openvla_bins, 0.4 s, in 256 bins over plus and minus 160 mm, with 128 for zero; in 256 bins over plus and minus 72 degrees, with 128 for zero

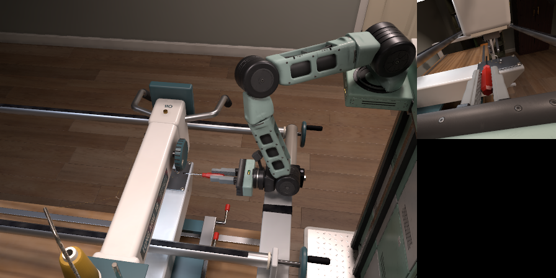R 20 112 1335, -98 -5 18, 17 -71 69, 17. Camera 1275, -4 -70 -71

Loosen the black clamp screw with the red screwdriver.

117 121 136 128 128 128 1
